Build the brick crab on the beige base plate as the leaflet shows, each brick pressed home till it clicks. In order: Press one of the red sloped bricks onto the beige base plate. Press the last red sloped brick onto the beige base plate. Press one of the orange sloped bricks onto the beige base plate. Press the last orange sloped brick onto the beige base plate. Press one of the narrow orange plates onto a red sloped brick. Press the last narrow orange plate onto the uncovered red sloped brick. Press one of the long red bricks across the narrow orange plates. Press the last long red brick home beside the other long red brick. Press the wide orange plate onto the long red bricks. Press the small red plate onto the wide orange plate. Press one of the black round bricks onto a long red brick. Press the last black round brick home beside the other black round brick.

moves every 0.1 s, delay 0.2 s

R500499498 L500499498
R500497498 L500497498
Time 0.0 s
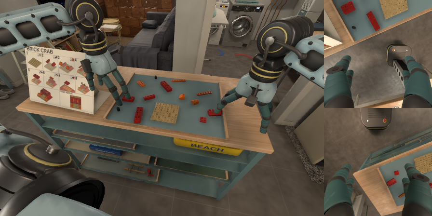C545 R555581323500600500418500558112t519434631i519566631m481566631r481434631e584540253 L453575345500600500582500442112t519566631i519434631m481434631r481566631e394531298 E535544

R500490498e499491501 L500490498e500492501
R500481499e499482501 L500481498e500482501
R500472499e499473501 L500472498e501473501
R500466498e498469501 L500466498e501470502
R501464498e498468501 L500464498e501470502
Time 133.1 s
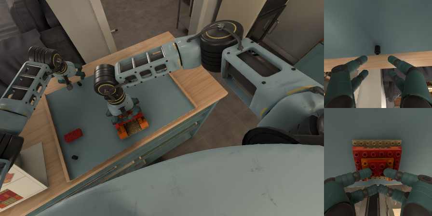C564 R461637309506600494588498547020t519482609i519518608m481506608r481494608e532562320 L392639363483590540408500460040t519527631i519471631m481471631r481529631e401584264 E481563

R500500497 L502507499t500496499i500504499m500504499r500496499
R502501497 L501511498t500494499i500508498m500508498r500492498
R503504499t500504499i500496498 L501513498t500499500i500502500m500502500r500498500
R503508500 L501511499t500496500i500506499m500506499r500494499
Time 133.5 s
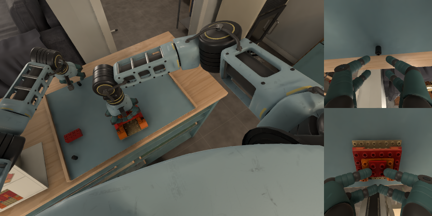C564 R461637308506600494588498547020t519482609i519518608m481506608r481494608e531562320 L392640363482590541408500460032t519524631i519476631m481476631r481524631e401584264 E481563

R502511500 L501508499t500500501i500500501m500500501r500500501
R502512500 L501506499t500501501i500498501m500498501r500502501
R503511500
R503509500
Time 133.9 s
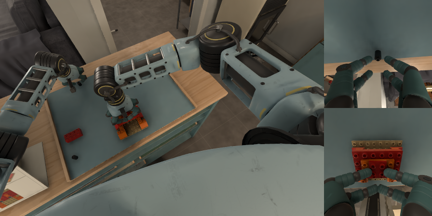C564 R461638309505600495588498547020t519482609i519518608m481506608r481494608e531563320 L392644363482590541408500460025t519521631i519480630m481480630r481520630e402585264 E481563

R503503500
R503498501
R503497501
hold
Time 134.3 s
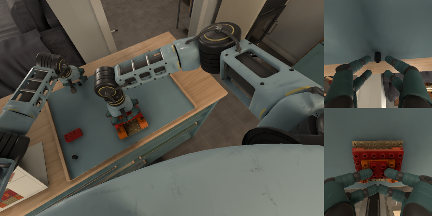C564 R460639309505600495588498547020t519483608i519519608m481506608r481494608e531563321 L392645363482590541408500460029t519523631i519478631m481477631r481523631e403585265 E481563

hold
hold
hold
hold
R501499499t500502499i500496498 L501500499t500494500i500505500m500505500r500495500
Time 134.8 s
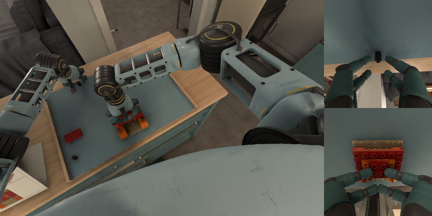C564 R461638308506600494588498547020t519483609i519519609m481506608r481494608e531563320 L392645363482590541408500460029t519523631i519477631m481477631r481523631e403585264 E481563

R501498499t500501499i500498499m500499499r500501499
Rt500499500i500501500m500501500r500499500 Lt500494500m500505500r500495500
Rt500496500i500504500m500504500r500496500 Lt500494500i500505500m500505500r500495500
R501498499t500494500i500506500m500505500r500495500 Lt500494500i500505500m500505500r500495500
R502496499t500489504i500512506m500519503r500481503 Lt500494500i500505500m500505500r500495500
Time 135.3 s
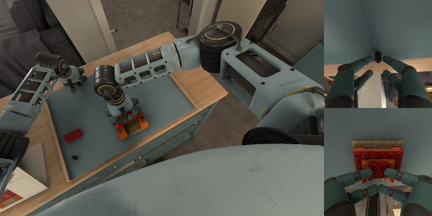C564 R461638308506600494588498547020t519483609i519519609m481507609r481493609e531563320 L392645363482590541408500460020t519517631i519482631m481481631r481519631e403585264 E481563

R503492499t500493503i500506503m500518503 Lt500498500i500502500m500505500r500495500
R508488499i500503501 Li500500499m500505500r500495500
R520484499501500500500t500499500 Lt500489495i500515494m500513494r500487494
R536481498501500501500r500497500 Lt500481490i500527486m500523487r500477487
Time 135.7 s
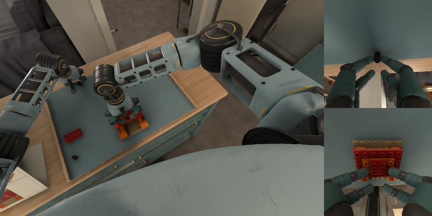C564 R461637308506600494588498547038t518474612i519528613m481519611r481480611e532562320 L392645363482590541408500460013t519513632i519484632m481487631r481514631e403585264 E481563

R553484497502500502500 L502498499t500480489i500530484m500524485r500476485
R567489496502500503500m500501500r500499500 L502495499t500483492i500528486m500518490r500483490
R575495496503500503500 L502490499t500483492i500529485m500517490r500483490
R577498496 L502483499500501500500i500530484m500518489r500482489
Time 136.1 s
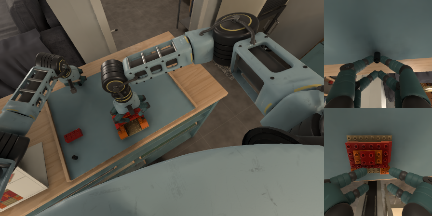C564 R470631308505600495588498547038t519473612i519527611m481526611r481473612e541559323 L392645363482590541408500460009t519510630i519485631m481495628r481505628e403585264 E481563

R571501496502500501500e569491490 L506471495500504500500
R562503496502500501500e561492486 L512461490500510500500i500529485
R545507496 L525457480500522500500
R530510496501500501500 L537459471500534499500
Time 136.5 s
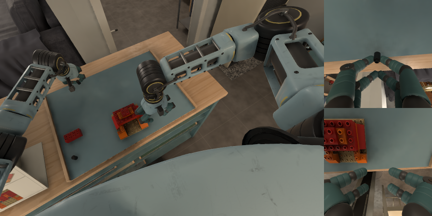C564 R493630307501600499588500547038t518473612i519527611m481527611r481473612e565556322 L392641363482590541408500461009t519511630i519485631m481495628r481505628e401585263 E481563

L545468466500543499500
R507505499 L547478465499549499500
L547486466499551499500i500528485m500517490r500483490
L546492466499552499500
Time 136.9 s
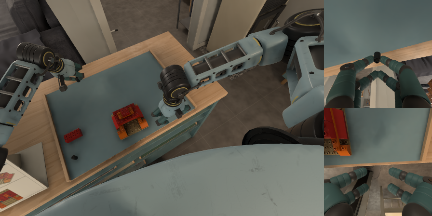C564 R505633306499600500588500547038t518473612i519527611m481527611r481473612e577555318 L402628356495590544400500490009t519511630i519485631m481495628r481505628e392584255 E481563

L546495466500552499500
L547497466500552499500
L548498466499552499500
L548499467499552499500
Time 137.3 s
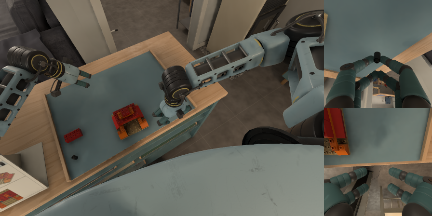C564 R505633306500600500588500547038t518473612i519527611m481527611r481473612e578555318 L417624345519590539410500544009t519510630i519485631m481495628r481505628e388584249 E481563

L547499468499553499500
L548499468499553499500
L548499468499553499500
L548499467499552499500
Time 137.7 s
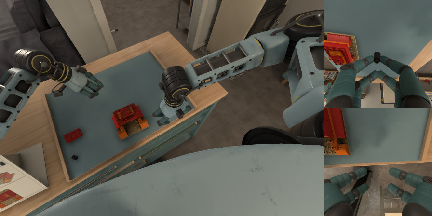C564 R505633306500600500588500547038t518473612i519527611m481527611r481473612e578555318 L432624334537590522448500586009t519510630i519485631m481495628r481505628e388584249 E481563

L549499467499552499500
L549499468499552499500
L549500468499552499500e528502528
L548499469500551500500e531502528
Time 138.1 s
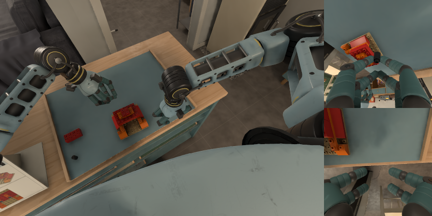C564 R505633306500600500588500547038t518473612i519527611m481527611r481473612e578555318 L448624323544590498503501600009t519510630i519485631m481495628r481505628e392584255 E481563

L544500470500545500500
L538501474500538500500
L526506481499525500500
L515509489499514499500
